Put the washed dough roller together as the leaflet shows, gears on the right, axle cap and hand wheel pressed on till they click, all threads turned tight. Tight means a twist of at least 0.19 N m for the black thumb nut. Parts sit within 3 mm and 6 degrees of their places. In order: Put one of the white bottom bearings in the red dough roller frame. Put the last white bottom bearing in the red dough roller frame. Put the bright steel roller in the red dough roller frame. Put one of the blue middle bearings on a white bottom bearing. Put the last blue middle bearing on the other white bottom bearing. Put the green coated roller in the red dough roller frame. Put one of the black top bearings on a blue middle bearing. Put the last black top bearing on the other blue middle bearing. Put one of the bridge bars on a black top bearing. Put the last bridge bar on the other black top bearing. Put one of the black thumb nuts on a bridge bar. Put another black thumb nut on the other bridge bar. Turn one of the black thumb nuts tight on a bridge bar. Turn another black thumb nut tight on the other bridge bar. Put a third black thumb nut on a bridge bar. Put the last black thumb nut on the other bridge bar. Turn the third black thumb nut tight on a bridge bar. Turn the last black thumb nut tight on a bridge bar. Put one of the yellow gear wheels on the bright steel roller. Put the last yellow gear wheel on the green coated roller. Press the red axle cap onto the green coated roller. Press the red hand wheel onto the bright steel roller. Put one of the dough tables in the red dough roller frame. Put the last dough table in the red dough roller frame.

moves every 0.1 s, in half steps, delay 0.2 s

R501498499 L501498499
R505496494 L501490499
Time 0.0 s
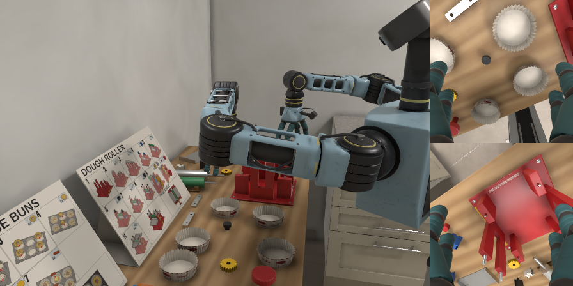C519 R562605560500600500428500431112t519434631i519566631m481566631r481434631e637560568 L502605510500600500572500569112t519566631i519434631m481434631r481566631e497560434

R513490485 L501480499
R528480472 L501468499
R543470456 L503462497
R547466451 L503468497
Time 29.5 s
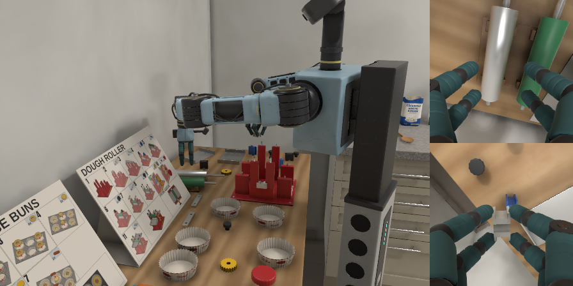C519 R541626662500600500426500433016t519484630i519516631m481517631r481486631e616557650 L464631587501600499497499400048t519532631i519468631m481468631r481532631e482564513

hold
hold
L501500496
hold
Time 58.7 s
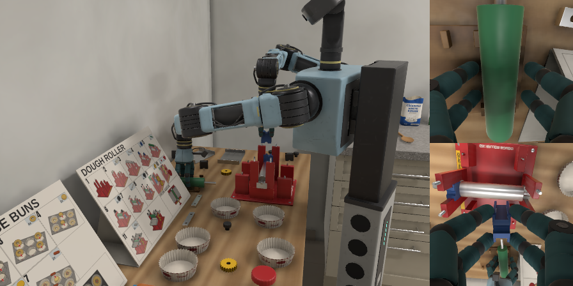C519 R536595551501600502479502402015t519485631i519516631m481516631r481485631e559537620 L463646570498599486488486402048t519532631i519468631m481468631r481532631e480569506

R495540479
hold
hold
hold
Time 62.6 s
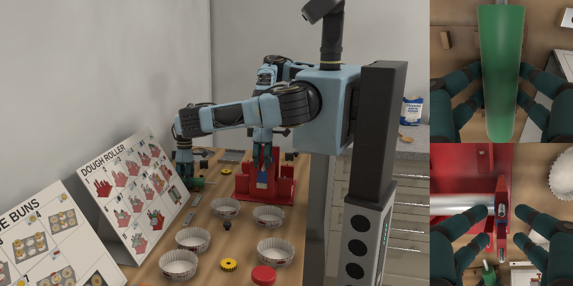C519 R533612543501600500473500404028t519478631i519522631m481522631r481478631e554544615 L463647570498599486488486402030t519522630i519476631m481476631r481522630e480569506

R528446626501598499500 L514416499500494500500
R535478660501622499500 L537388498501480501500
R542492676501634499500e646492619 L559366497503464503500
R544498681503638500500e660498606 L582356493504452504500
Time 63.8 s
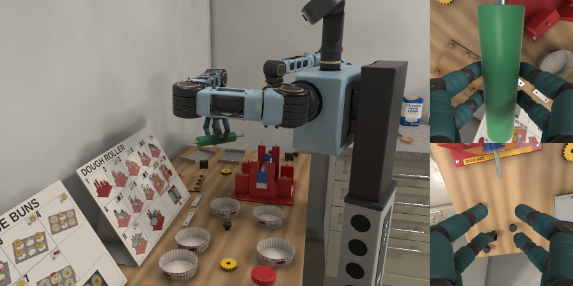C519 R555600612499600498419501558028t519478631i519522631m481522631r481478631e624545648 L501601567500600494559495419030t519522630i519476631m481476631r481522630e477550498

R611528637503636497500 L675500481509412502500e518484563
R591570611503616497500 L658522482508420500500t500476490r500463480
R567612578503592497500 L631544484507432498500
R540640542503562497500 L587552488503454497500
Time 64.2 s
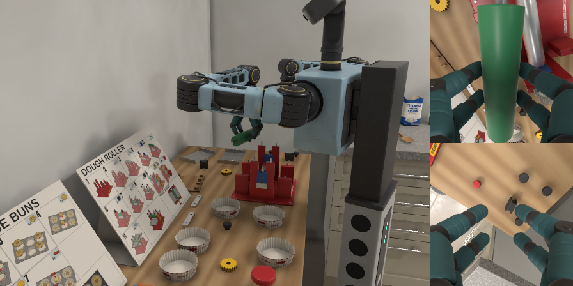C519 R572604634499600498477501597028t519478631i519522631m481522631r481478631e649556640 L528601565499600498589500454030t519522630i519476631m481476631r481522630e479548507

R521646519503540497500 L549550491503472497500
R510620504504522498500 L522534493
R506588500503512500500
R503550497
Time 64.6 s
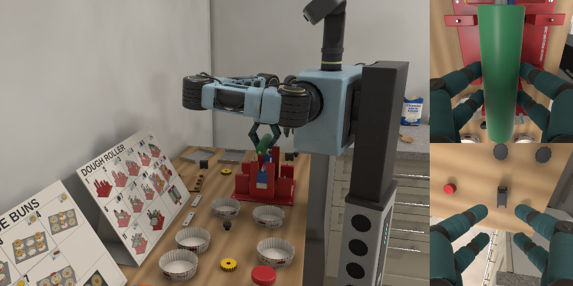C519 R577625640500600499505501600028t519478631i519522631m481522631r481478631e652559638 L538609564500600500596500473030t519522630i519476631m481476631r481522630e481550513

R503526497
hold
hold
hold
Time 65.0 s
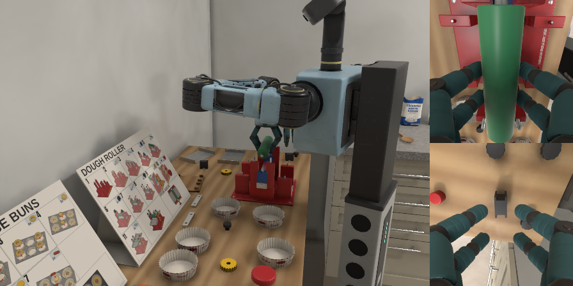C519 R577632640500600500507500600028t519478631i519522631m481522631r481478631e651559638 L539610564500600500597500474030t519522630i519476631m481476631r481522630e481551513

hold
R503498497
hold
R501506496 L501500496
R500520497 L501508496
R498538496 L503522494501500499500
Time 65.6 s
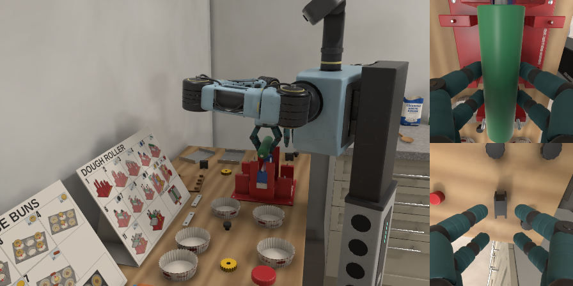C519 R577632640500600500508500600028t519478631i519522631m481522631r481478631e651559638 L539610564500600500597500474030t519522630i519476631m481476631r481522630e481551513

R500554497501500499500 L503538494504500498500
R498560496 L503542494507500498500
R501556496 L501538496508500497500
R501542496 L501530496
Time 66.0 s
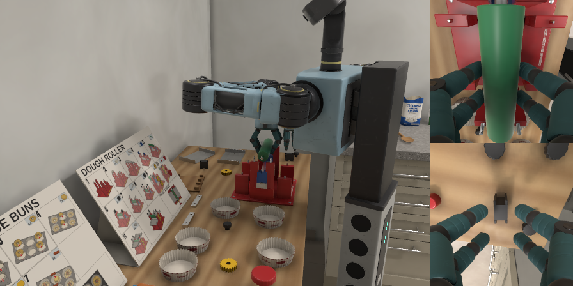C519 R577638640500600500508500600028t519478631i519522631m481522631r481478631e649559640 L539614563501600501597500474030t519522630i519476631m481476631r481522630e481554513

L501526496
L501520496503500500500
R500502497 L500512494
L498506493
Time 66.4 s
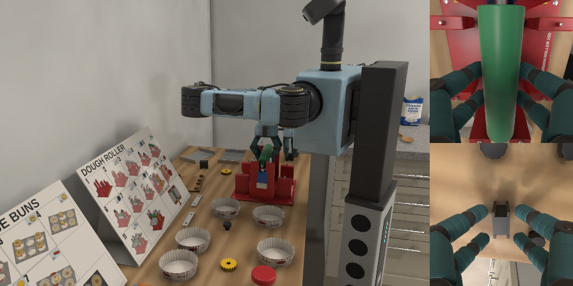C519 R577645640501600500508500600028t519478631i519522631m481522631r481478631e647559641 L539619563502600504597499474030t519522630i519476631m481476631r481522630e481557511

L498500493
L500500494499500501500
L500504494494500503500
L501510496492500503500
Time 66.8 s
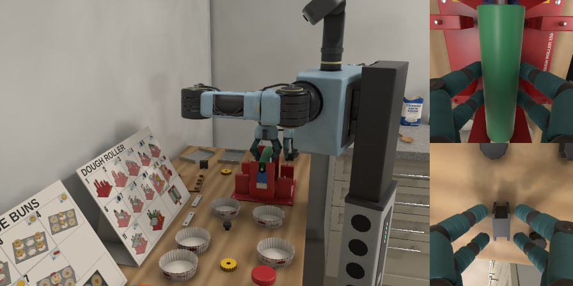C519 R577645640500600500508500600028t519478631i519522631m481522631r481478631e646559641 L539621563502600505597499474030t519522630i519476631m481476631r481522630e480557511

L500516497
L501518499494500500500
L500516497
L501510499
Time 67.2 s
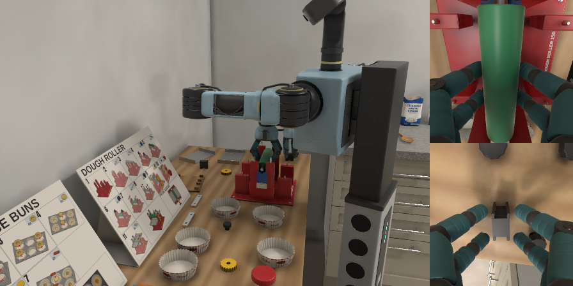C519 R577645640500600500508500600028t519478631i519522631m481522631r481478631e646559641 L539623563500600501597500474030t519522630i519476631m481476631r481522630e481558513

hold
hold
hold
hold
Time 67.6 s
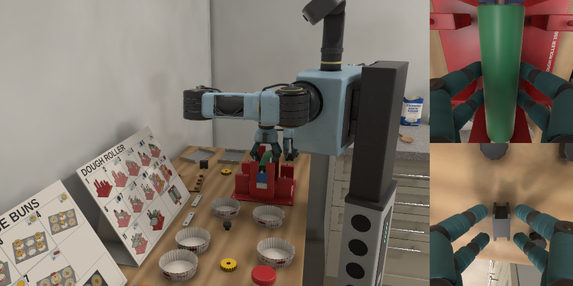C519 R577645639500600500508500600028t519478631i519522631m481522631r481478631e646559641 L539625563501600500597499474030t519522630i519476631m481476631r481522630e482559514

hold
hold
R500498497
R498496496
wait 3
R501500499t500505500i500494500m500495500r500505500 L501500496t500482494i500532485m500532485r500471487
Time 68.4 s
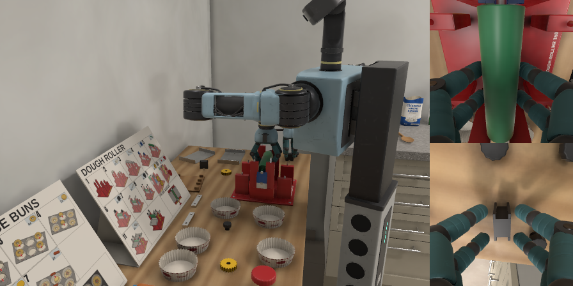C519 R576645639500600500508500600028t519478631i519522631m481522631r481478631e646559641 L539625563501600500597499474030t519522630i519476631m481476631r481522630e482559514

L501502496t500494499i500512497m500512497r500489497
Rt500505500i500494500m500495500r500505500 Lt500501500i500499500m500499500r500501500
Rt500505500i500494500m500495500r500505500 L500500497t500503500i500497500m500497500r500503500
Rt500505500i500494500m500495500r500505500 L500484497t500504500i500495500m500495500r500504500
Rt499500500i500499500m500499500r500505500 L500464497e499478499
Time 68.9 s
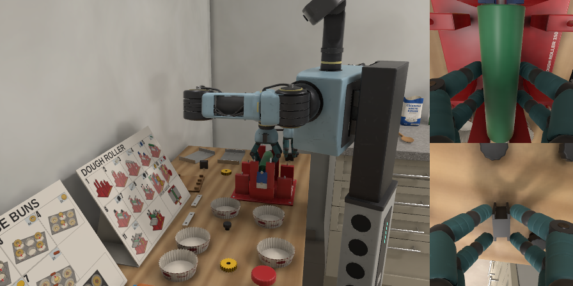C519 R577645639500600500508500600017t519484631i519516632m481517631r481483631e646559641 L539625563501600500597499474035t519525630i519473631m481473631r481525631e482559514

Rt500503498i500494497m500495498r500505498e496496502 L500430497m500498500r500503500e499460499
Rt500505498i500491496m500493497r500507497 L500406497t500502500m500499500r500503500
R500490497i500492497m500492497r500506497 L500406497t500502500m500499500
R500478497 L500422497t500502500r500502500
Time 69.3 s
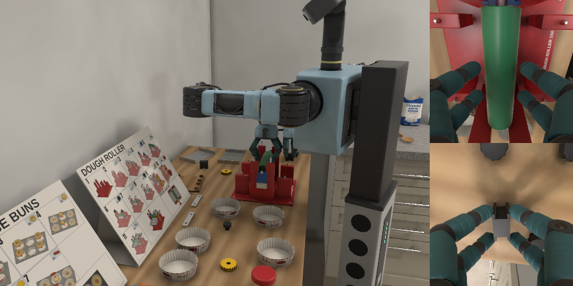C519 R577645640500600500508500600015t519484631i519515631m481516631r481485631e646558641 L539617563501600500597499474042t519528630i519470631m481471631r481528631e481554513

R500456494m500494498 L500452497t500502501
R495438490 L501474499
R480422471
R464416448
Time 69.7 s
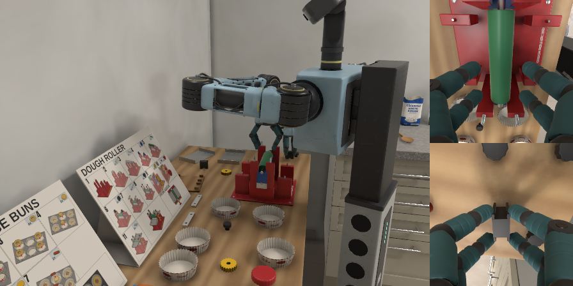C519 R576640639500600500508500600015t519484631i519515631m481516631r481485631e648558640 L539607563501600500597499474044t519530631i519470631m481470631r481530631e481550513

R454420431
R450428427
R459444438
R471460455
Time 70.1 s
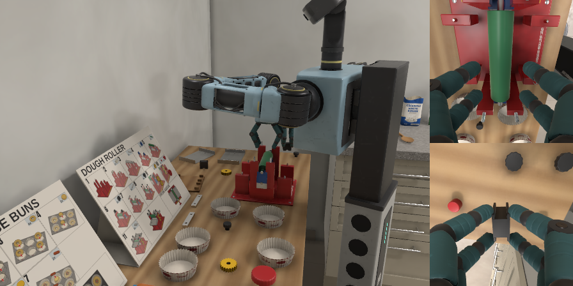C519 R570628631500600500508500600015t519484631i519515631m481516631r481485631e644557642 L539607563501600500597499474044t519531631i519470631m481470631r481530631e481550513

R485478472
hold
hold
hold
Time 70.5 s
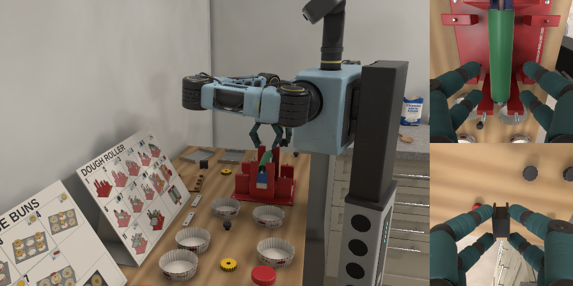C519 R566623625500600500508500600015t519484631i519515631m481516631r481485631e639555645 L539607563501600500597499474044t519531631i519470631m481470631r481530631e481550513

hold
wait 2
B499498504
B498492516
B496483533
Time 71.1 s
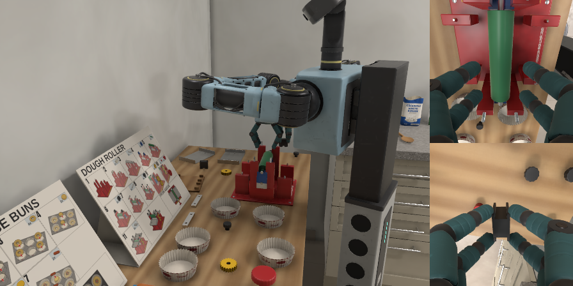C519 R566623625500600500507500600015t519484631i519515631m481516631r481485631e639555645 L539607563501600500597499474044t519531631i519470631m481470631r481530631e482550513

B494474549
B493468561
B493464568
B492464569
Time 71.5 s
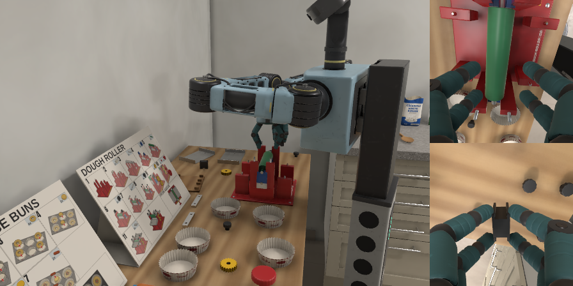C519 R560623627501600500495500600015t519484631i519515631m481516631r481485631e630555656 L542607562501600500599499487044t519531631i519470631m481470631r481530631e491550505

B493466564
B494472554
L500500494 B495479541
B497488523
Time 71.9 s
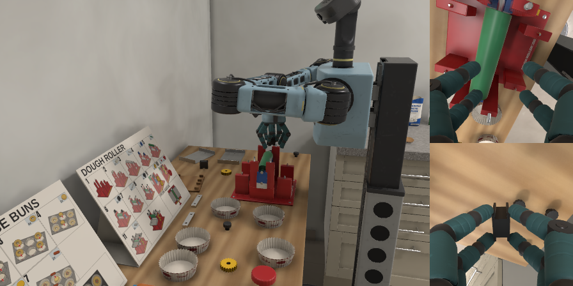C519 R552623630500600500476500597015t519484631i519515631m481516631r481485631e615555671 L546607563501600500600499505044t519531631i519470631m481470631r481530631e506550497

hold
hold
hold
hold
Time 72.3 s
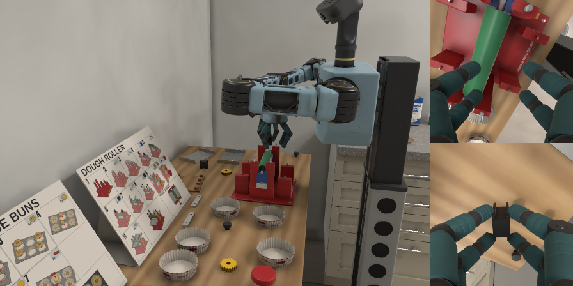C519 R550623630500600500472500596015t519484631i519515631m481516631r481485631e611555674 L546607563501600500600499509044t519531631i519470631m481470631r481530631e509550495

hold
R501490490500492500500 L494500489500496500500
R498476476500480500500 L482500475500492500500
R492450452500458500500 L461498448500482500500
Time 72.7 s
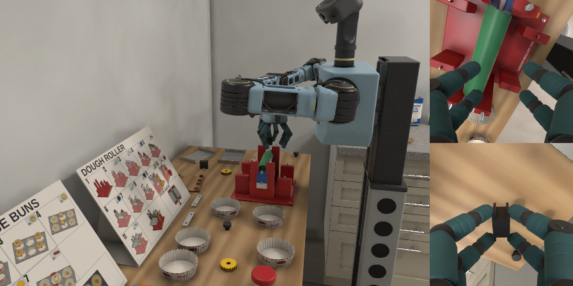C519 R550623630500600500472500596015t519484631i519515631m481516631r481485631e611555674 L546607563501600500600499509044t519531631i519470631m481470631r481530631e509550495

R488426430500438500500 L440498426500474500500
R483404409500418500500 L420498400500464500500
R481390393500402500500 L407498385499458501500
R479392378500390500500e375434467 L398498374499454501500
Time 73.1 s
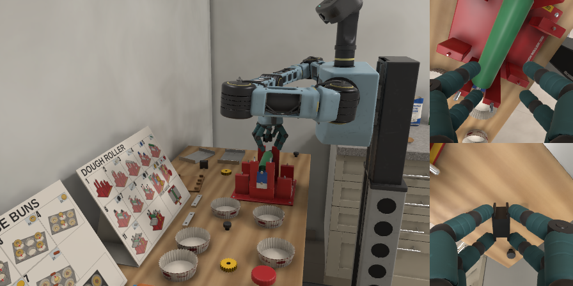C519 R548613622500600500446500584015t519484631i519515631m481516631r481485631e603552674 L538607553501600501598499521044t519531631i519470631m481470631r481530631e510550482

R478404364499382499500 L395498372499452501500
R476428354499376499500 L395500369499452501500
R476452345499372499500 L394500367497452500500e577502378
R474474341499368499500 L394500367497452500500
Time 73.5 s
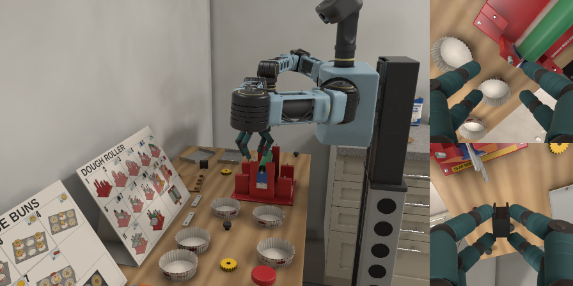C519 R544598602500600501408499539015t519484631i519515631m481516631r481485631e583542667 L522606534501600501589499545044t519531631i519470631m481470631r481530631e518552457

R473488337499368499500 L394498370499452501500
R473496334497368500500e371490371 L401498380499456501500
R473500334497368500500e386498361 L412500392497460503500
R474506336497368500500e403506357 L433500417497468503500
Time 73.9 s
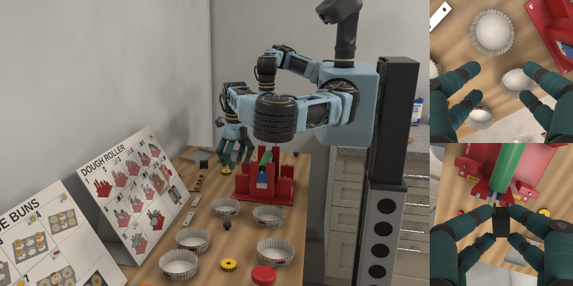C519 R540594577500600502405501469015t519484631i519515631m481516631r481485631e560538650 L505606514501600501575499566045t519531631i519470631m481470631r481530631e530553442

R474514341497372500500e420516356 L453500441497478503500
R480534359497384500500 L473498467
R483554385496402502500 L489498485499494501500
R491560424496432502500
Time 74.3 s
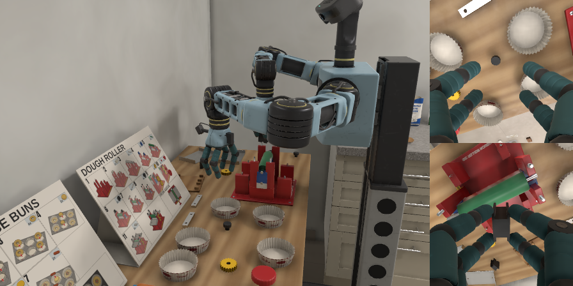C519 R535596553501600502446502416015t519484631i519515631m481516631r481485631e546539628 L495607503500600500565500576045t519531631i519470631m481470631r481530631e535553437

R495554458496460502500
R499536483
hold
hold
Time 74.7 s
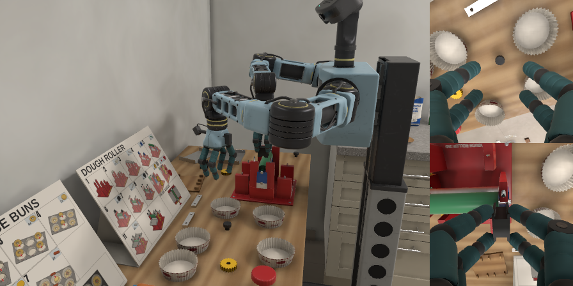C519 R534605543500600501473501404015t519484631i519515631m481516631r481485631e542545618 L495607502500600500564500577045t519531631i519470631m481470631r481530631e535553437

hold
hold
L501498501
hold
hold
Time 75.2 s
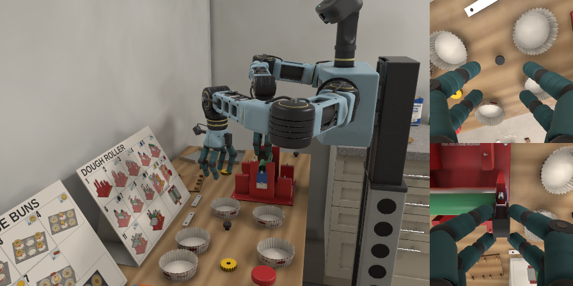C519 R534606543500600500474500403015t519484631i519515631m481516631r481485631e542545618 L495607502500600500564500577045t519531631i519470631m481470631r481530631e535553437

R503500503 L503498503
R502500504 L503498506
hold
hold
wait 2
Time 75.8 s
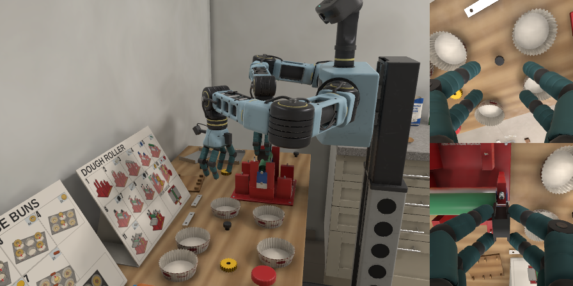C519 R533606543500600500474500403015t519484631i519515631m481516631r481485631e542545619 L495607503500600500564500577045t519531631i519470631m481470631r481530631e535553438

R504504501497502500500
R504512501493504502500
R503520503
R501526501
R503538500
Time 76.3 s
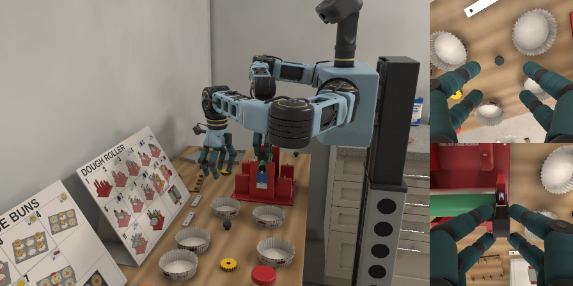C519 R534607543500600498473498404015t519484631i519515631m481516631r481485631e542546620 L495607503500600500564500577045t519531631i519470631m481470631r481530631e535553438

R503546497
R503546500503500500500
R504536501507500498500
hold
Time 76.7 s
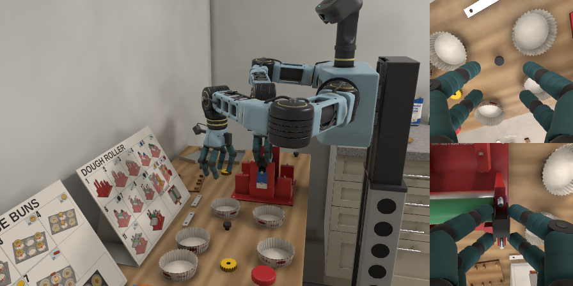C519 R533614543499600497472497404015t519484631i519515631m481516631r481485631e542549619 L495607503500600500564500577045t519531631i519470631m481470631r481530631e535553438

hold
hold
R503500503
hold
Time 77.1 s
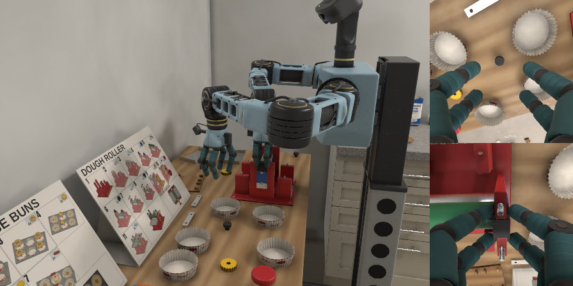C519 R533617543500600500472500404015t519484631i519515631m481516631r481485631e542550618 L495607503500600500564500577045t519531631i519470631m481470631r481530631e535553438

hold
R503502503t500503499i500497499m500496499r500503499
Rt500499500i500499500m500500501r500499500
Rt500498500i500502500m500502500r500498500
R503498500t500496500i500504500m500504500r500496500
R503484500t500494500i500506499m500506499r500494500
R500464503t500496500r500495500e503476503
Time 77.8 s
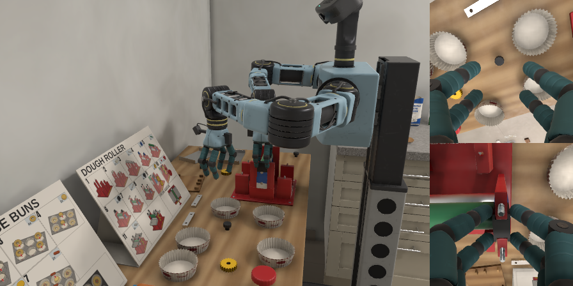C519 R534617543500600500472500404020t519482631i519518632m481518632r481483631e542551618 L495607503500600500564500577045t519531631i519470631m481470631r481530631e535553438

R491434516m500502500r500497500
R478412536500498500500i500501500
R452416573500494500500
R428434608500490500500
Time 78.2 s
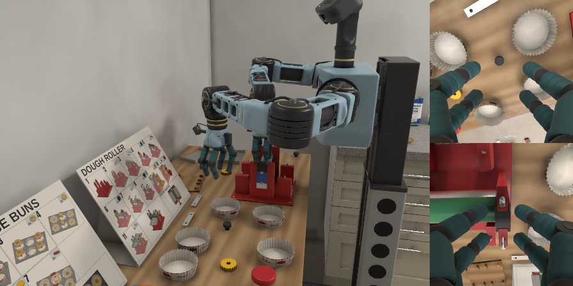C519 R532609544500600500472500404028t519478631i519522631m481522631r481478631e542546620 L495607503500600500564500577045t519531631i519470631m481470631r481530631e535553438

R411460636500488500500
R403480647500488500500
R401492653503486500500e539506582
R399500652503486500500e537508569
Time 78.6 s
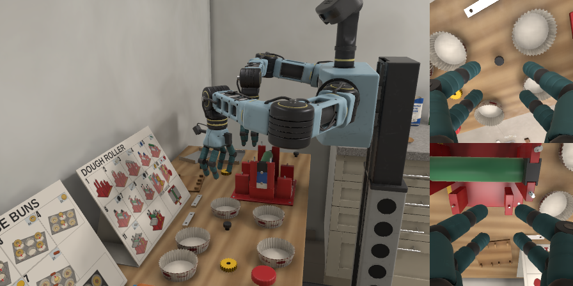C519 R520600562500600499478499402028t519478631i519522631m481522631r481478631e547545634 L495607503500600500564500577045t519531631i519470631m481470631r481530631e535553438

R399512652503486500500e534512558
R399526652501486501500e528522547
R402548649501488501500e518530533
R407570643501488501500e511538521
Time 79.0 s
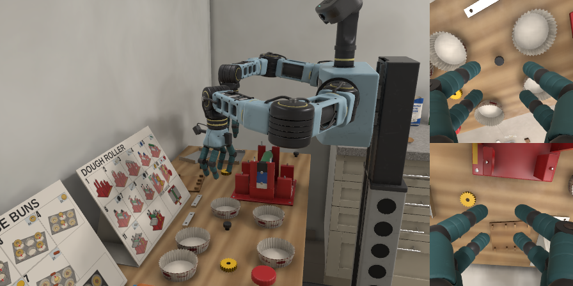C519 R504601585501600499485499401028t519478631i519522631m481522631r481478631e553547644 L495607503500600500564500577045t519531631i519470631m481470631r481530631e535553437

R415594634501488501500e505542510
R423612622503488503500
R430616609503490503500
R441614595503490503500
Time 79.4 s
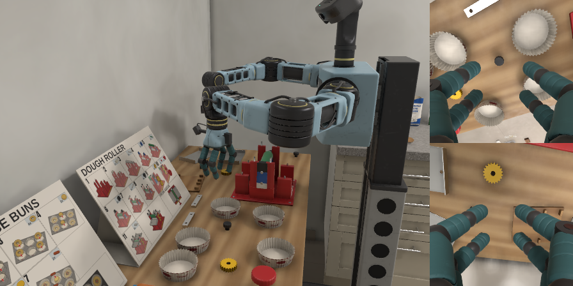C519 R489614606501600499492499400028t519478631i519522631m481522631r481478631e554553646 L495607503500600500564500577045t519531631i519470631m481470631r481530631e535553437

R455594573
R470568554502494504500
R484540532
L503498500
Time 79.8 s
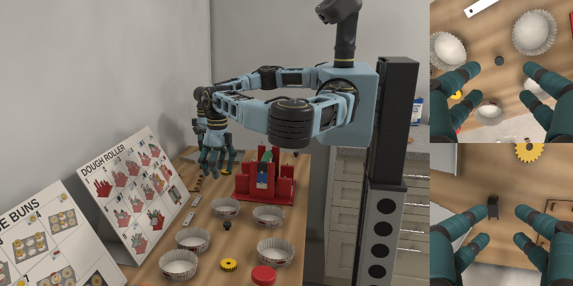C519 R481629619501600499496499400028t519478631i519522631m481522631r481478631e552561643 L495607503500600500564500577045t519531631i519470631m481470631r481530631e535553437

hold
R500502503501500501500
hold
hold
